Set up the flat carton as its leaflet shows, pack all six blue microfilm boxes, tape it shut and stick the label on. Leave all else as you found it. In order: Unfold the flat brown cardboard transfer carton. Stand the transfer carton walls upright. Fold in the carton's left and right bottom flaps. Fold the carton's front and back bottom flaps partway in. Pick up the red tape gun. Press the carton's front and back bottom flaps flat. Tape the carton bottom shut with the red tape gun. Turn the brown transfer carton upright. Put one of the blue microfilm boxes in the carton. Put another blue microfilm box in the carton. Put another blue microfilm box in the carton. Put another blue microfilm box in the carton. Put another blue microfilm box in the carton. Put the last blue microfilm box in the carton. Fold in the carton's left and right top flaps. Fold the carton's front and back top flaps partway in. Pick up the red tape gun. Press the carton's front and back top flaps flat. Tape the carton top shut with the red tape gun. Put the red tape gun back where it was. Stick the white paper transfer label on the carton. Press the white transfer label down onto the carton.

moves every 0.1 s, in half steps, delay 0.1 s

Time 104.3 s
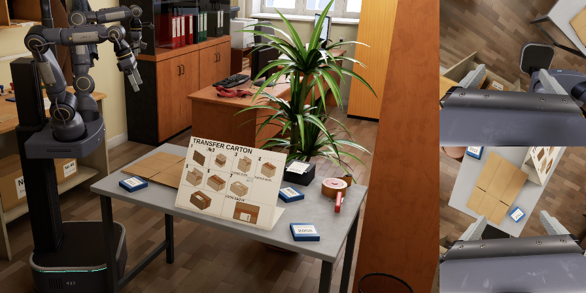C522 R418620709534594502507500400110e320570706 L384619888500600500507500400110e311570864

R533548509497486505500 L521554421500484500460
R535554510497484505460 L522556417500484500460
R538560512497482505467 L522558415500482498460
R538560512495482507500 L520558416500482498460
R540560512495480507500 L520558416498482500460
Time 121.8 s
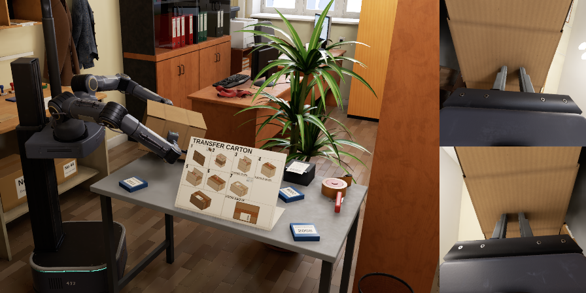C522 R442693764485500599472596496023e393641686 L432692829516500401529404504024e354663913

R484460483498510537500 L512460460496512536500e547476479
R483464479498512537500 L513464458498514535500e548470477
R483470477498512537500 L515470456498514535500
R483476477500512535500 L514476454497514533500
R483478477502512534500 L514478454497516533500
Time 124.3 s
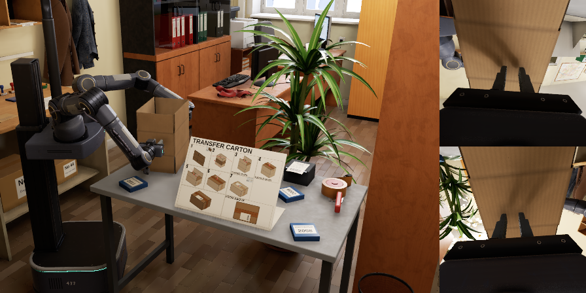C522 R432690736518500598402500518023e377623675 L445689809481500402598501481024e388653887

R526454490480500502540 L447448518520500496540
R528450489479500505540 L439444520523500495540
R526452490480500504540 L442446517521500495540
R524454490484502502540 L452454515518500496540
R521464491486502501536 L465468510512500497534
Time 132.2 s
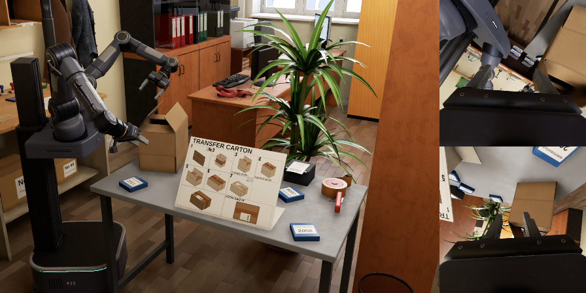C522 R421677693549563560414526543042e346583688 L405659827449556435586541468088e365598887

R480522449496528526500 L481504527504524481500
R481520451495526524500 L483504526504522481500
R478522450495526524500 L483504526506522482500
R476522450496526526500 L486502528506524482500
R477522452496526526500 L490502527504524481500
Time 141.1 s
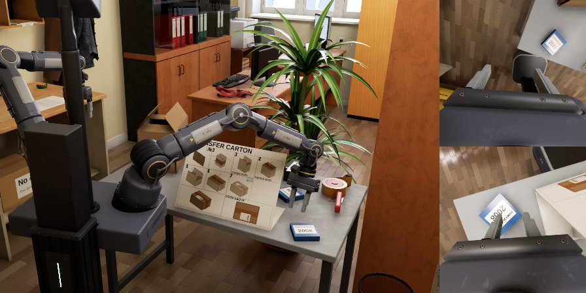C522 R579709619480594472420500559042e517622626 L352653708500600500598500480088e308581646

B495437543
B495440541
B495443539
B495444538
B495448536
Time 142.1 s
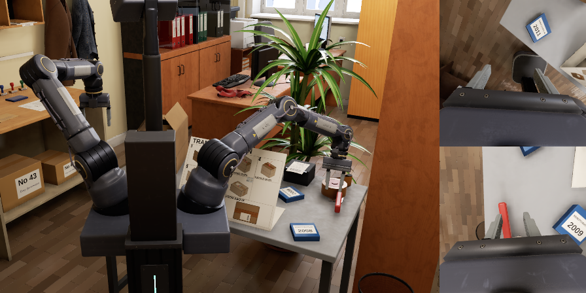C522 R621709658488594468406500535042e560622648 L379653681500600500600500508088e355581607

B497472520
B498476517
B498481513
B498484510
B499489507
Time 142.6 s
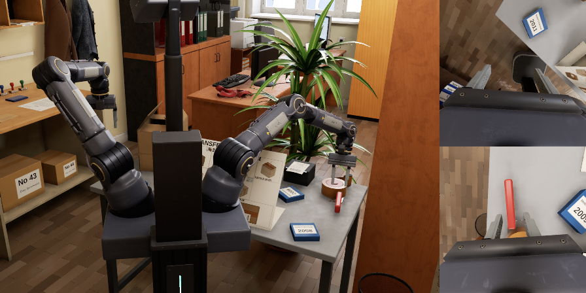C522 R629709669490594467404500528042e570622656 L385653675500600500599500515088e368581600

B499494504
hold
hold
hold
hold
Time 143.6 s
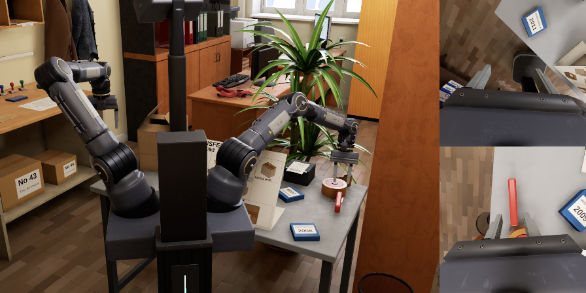C522 R630707668491594467404500527042e572620656 L387653674500600500599500516088e371581599

hold
hold
R499498496
R499502496
R498518498500502500500
R496536499
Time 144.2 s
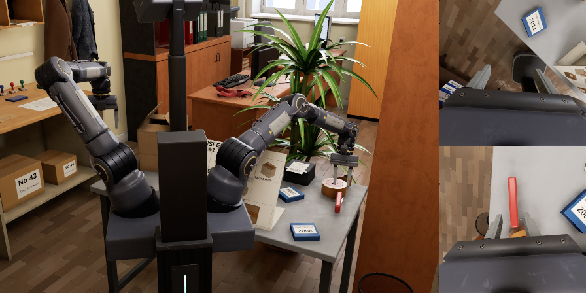C522 R631710668491594467404500528042e572621656 L387653674500600500599500516088e371581599

R498556498500502500500
R498566498502504500500
R498564498
R498550498
R500536498
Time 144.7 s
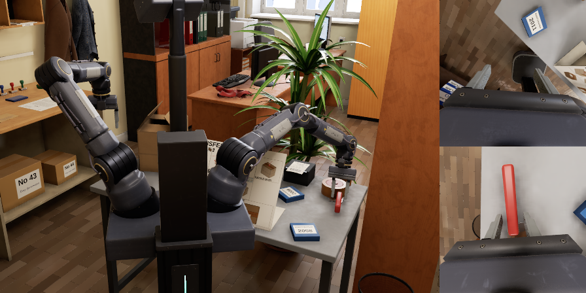C522 R630724669490594467405500530042e574631658 L387653675500600500599500516088e371581599

R500522498
R498510498
R498502498
hold
R500498498500500500460
R500498498500500500460
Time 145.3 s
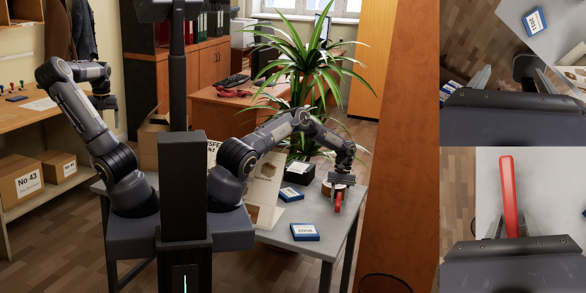C522 R630731668490594468405500530042e575635658 L387653675500600500599500516088e371581599

R500498498500500500460
hold
R498496498500500500462
hold
hold
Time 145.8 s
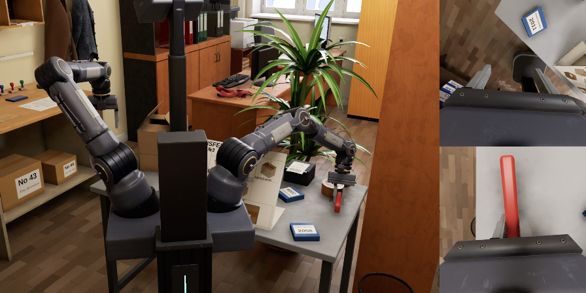C522 R630731668490594467405500530022e575635658 L387653675500600500599500516088e371581599

hold
R500488498
R500474498
R500460500 L500498498500496498522
R500454500 L502498498497488497500
R498446498 L504498499496480493500
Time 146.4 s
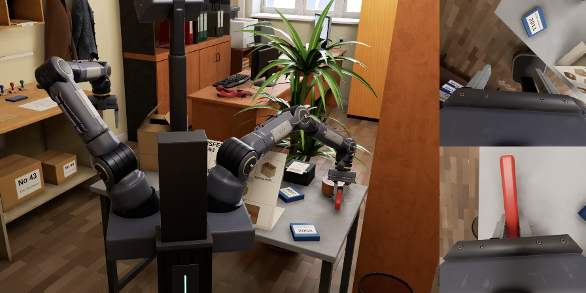C522 R630727668490594466405500530022e575633658 L387652675500600500599500517088e371581599

R498438498 L509498502494472491500
R500432500 L509498502493468489500
R500430500 L511496502493466487500
R500436498 L511496502493466487500
R500444498 L511496504491466490500
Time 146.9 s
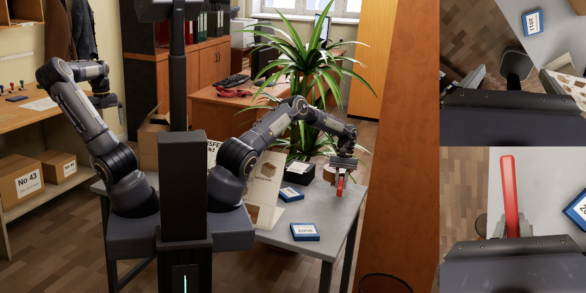C522 R630711669490594467405500530022e572622657 L389652676510599495590493542110e370583602

R498462498 L511498504491466490500
R498482500 L511496504493466489500
L509496502493466489500
L509496504493466489500
R500496498504500499500 L509496504493468487500
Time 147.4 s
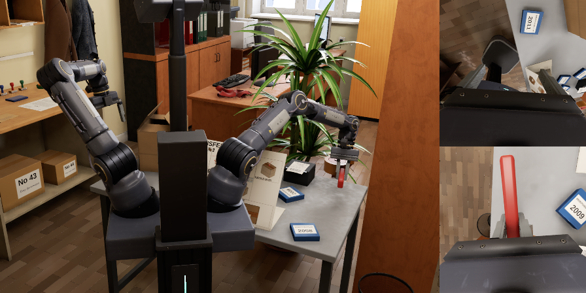C522 R630703669490594466405500530022e571618656 L393651677522597493571489570110e370583604

L511496504493468487500e493508504
L511496504493466489500e492506502
R498496498 L509496504493466489500
L509496504493466489500
L509496504493468489500
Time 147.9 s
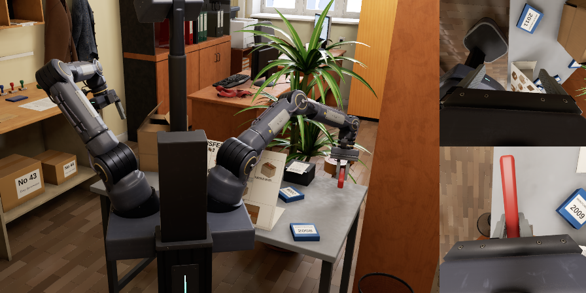C522 R630703668490594467405500530022e571618656 L396650679534594495543489589110e369584604

L512494506493468487500
L510494506493466487500
L509496504491466490500
L509496504491466490500
L510494506493466489500
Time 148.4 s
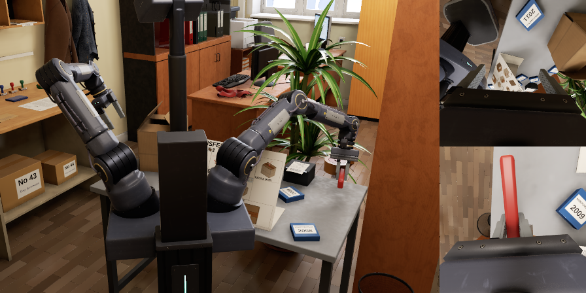C522 R630703668490594467405500530022e571618656 L399649681545589501511493599110e369583603

L508494506493468489500
L507496505493470489500
L505498505496476491500
L502498502499486494500
L500498498500494498500
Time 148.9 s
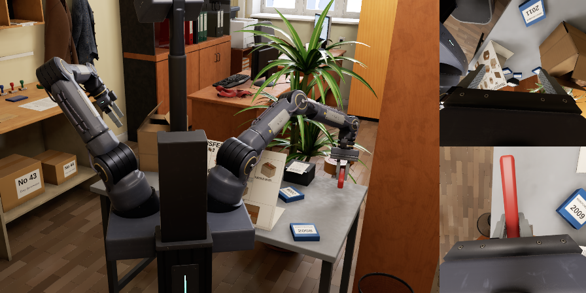C522 R630703668490594467405500530022e571618656 L402648684552585510482499598110e371582601

hold
hold
B500501499
B500504497
B500509494
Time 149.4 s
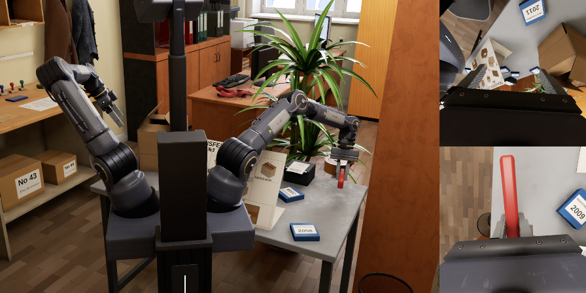C522 R630703668490594467405500530022e571618655 L403648684552585511480500598110e371582600

B501513490
B501518487
B501522484
B501527480
B502530477
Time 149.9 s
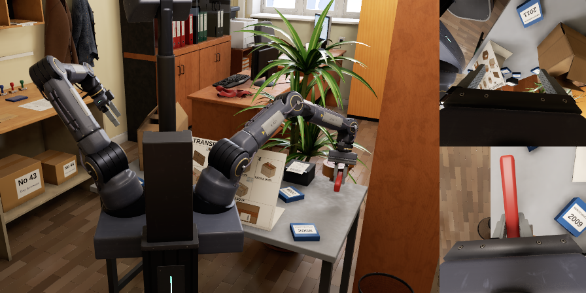C522 R625703659488594468406500535022e566618650 L398648686552585508484500599110e364582604

B502534475
B503539471
B503543469
B503547465
B503550463
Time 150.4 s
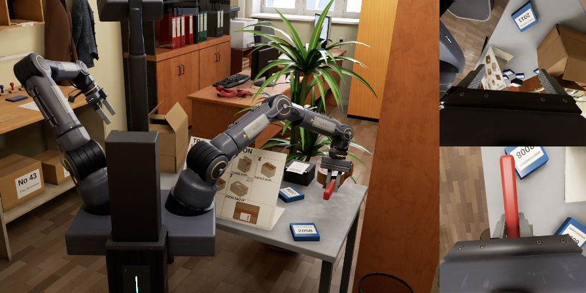C522 R612703641485594469410500545022e553618639 L390648692553585503495500600110e347582613

B504552461
B504555459
B505559456
B505562454
B505563453
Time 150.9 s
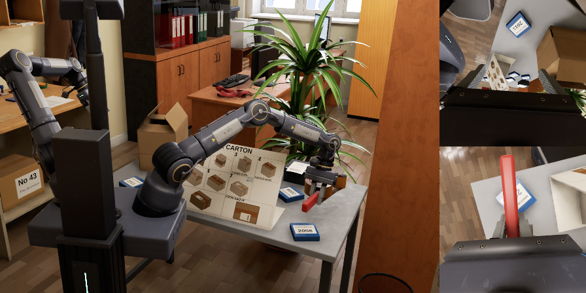C522 R593703618480594472418500557022e532618624 L380648700553585495509500600110e325582630

B505565452
B506568449
B506569449
B506572446
B506572446
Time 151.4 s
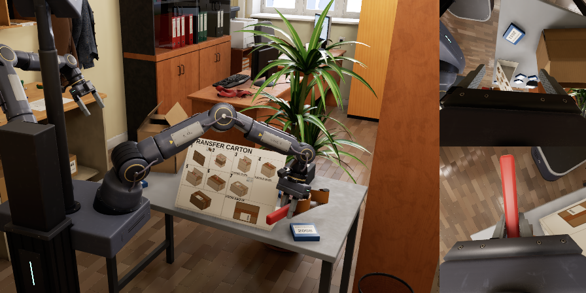C522 R558703591475594476431500573022e503618610 L367648716551585484530500595110e301582656

B506573446
B507575445
B507574445
B506573445
B506572446
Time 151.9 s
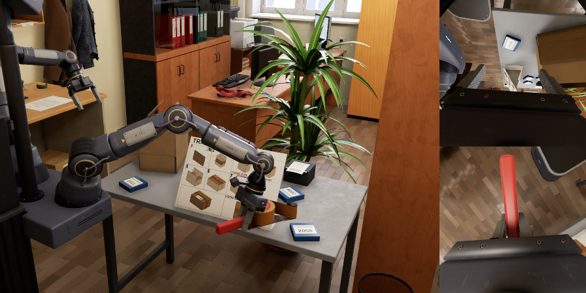C522 R522703573471594481447500585022e469618602 L358648732547585475548500588110e281582689

B507574445
B507573446
B506573446
B506569448
B506569448
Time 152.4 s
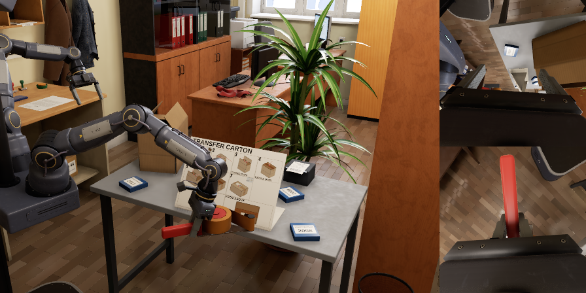C522 R476703562468594488467500594022e434618601 L353648753540585465566500575110e268582725

B505565452
L500498498 B505565452
R498494500502500498500 B505563453
B505560456
B504556458
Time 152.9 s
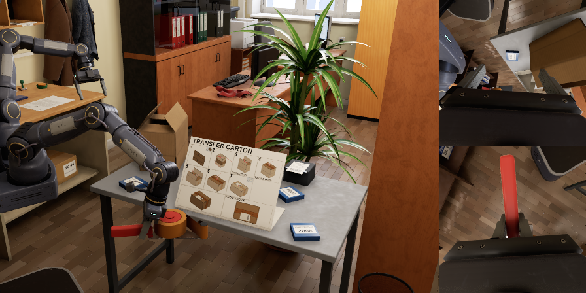C522 R441703559466594494484500599022e403618606 L352648769533585459578500562110e263582760

B504553460
B504551462
B503547466
B503543468
B503540470
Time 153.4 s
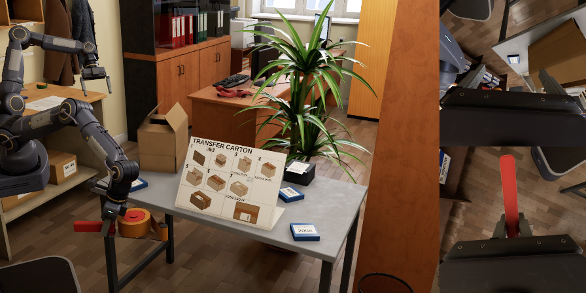C522 R407703563466594500500500600022e379618615 L353648785526585454587500549110e264582788

B502536473
B502532476
B502527480
B501523483
B501519486
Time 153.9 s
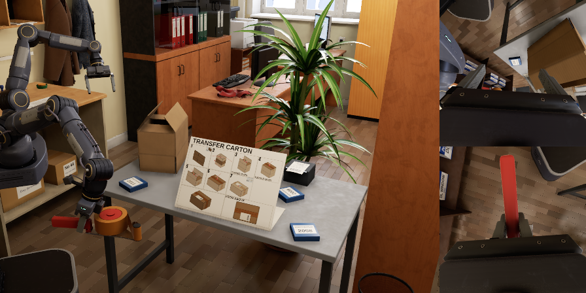C522 R388703568466594503509500600022e364618622 L356648794522585451591500541110e267582806

B501515489
B500511492
B500506495
B501503497
B505506494
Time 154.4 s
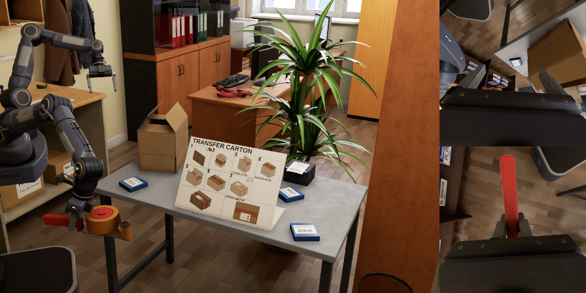C522 R381703570466594504513500599022e359618625 L356648797520585451593500537110e269582813

B510514486
B517524476
B522531469
B528538461
B533543455
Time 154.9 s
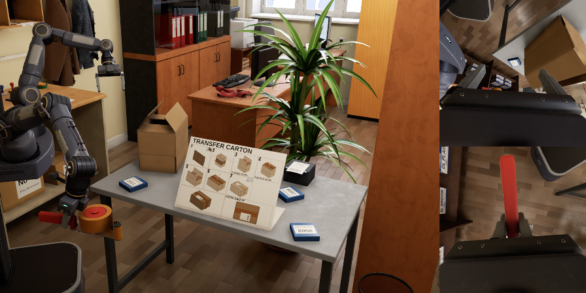C522 R374703574466594507521500598022e356617631 L368648802516585449595500530110e279582823

B536547451
B538551447
B539551446
B540552446
B540551447
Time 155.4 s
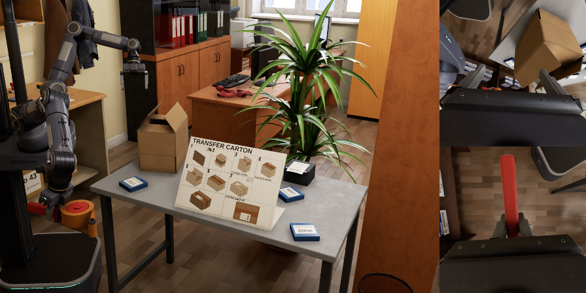C522 R357703587469594513540500592022e351618645 L396648811506585447599500510110e312582849

B536548450
B534546452
B530540458
B525533466
B520526473
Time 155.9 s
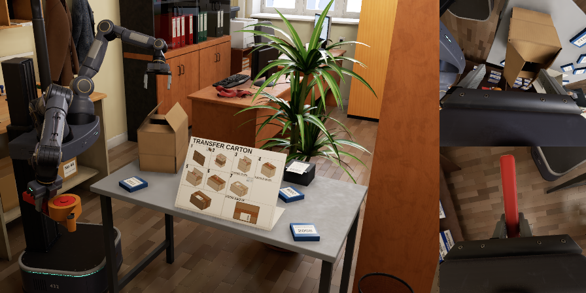C522 R344703601471594519555500583022e348618660 L423648816496585447600500492110e349582868

R498498498 B514519480
B507511489
hold
hold
hold
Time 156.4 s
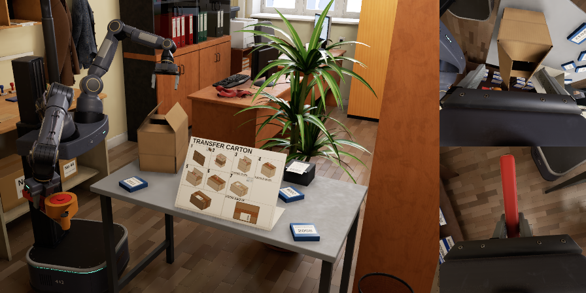C522 R341703605472594520560500580022e348618665 L430648815493585447599500487110e362581872

hold
hold
hold
hold
R500492500496496491500 L503504485
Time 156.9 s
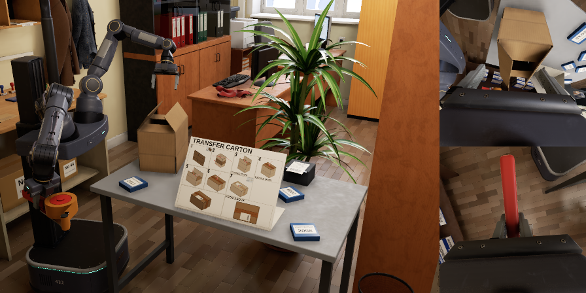C522 R341703605472594520560500580022e348618665 L430648815493585447599500487110e362582872

R503488497492492483500 L509508467
R509486496488488476500 L513510456
R514490497486484473500 L515514449500502500500
R520488499483484471500 L516516445
R527484500481482471500 L515520447
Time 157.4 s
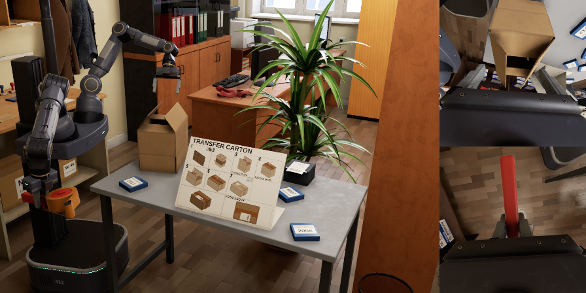C522 R344702604488599509550498586022e345609668 L434651804492585448599500486110e369584870

R531480501480480474500 L511522459
R534476505478480476500 L508522472
R537472510478480476500 L503514487
R540468512477480479500
R541464511477480481500
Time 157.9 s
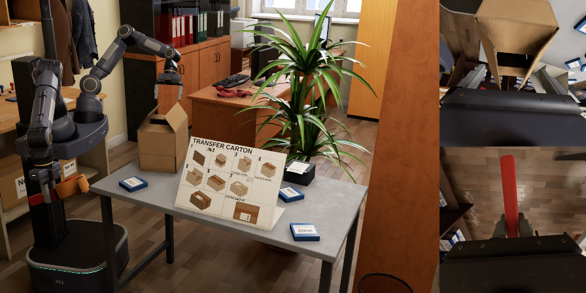C522 R353697605510599489533507594022e338596675 L437656795493585448599500486110e376587867

R544460515477480481500
R545460518476478483500
R546460522476476485500
R547462524477476487500
R547462526477476489500
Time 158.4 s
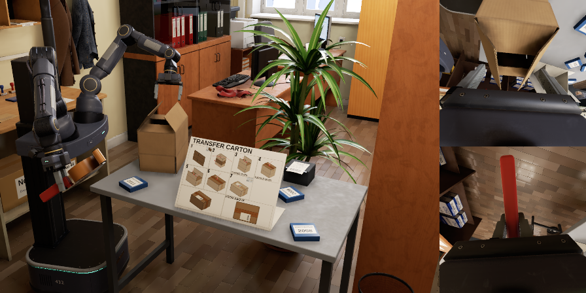C522 R366687609529591471514525596022e330585683 L436656795493585448599500486110e376587867

R545464529477476491500
R546466531475474491500
R544468531476474493500
R542468533476474493500
R543470535478474495500
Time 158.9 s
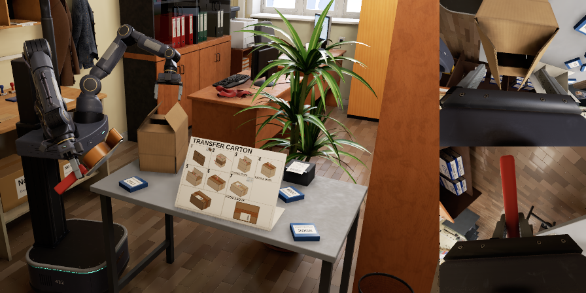C522 R379679616542581459494547588022e323579689 L436656795493585448599500486110e376587867

R541474536479474497500
R541476538477472497500
R539476538477474497500
R540476540477474497500
R540478542479472497500
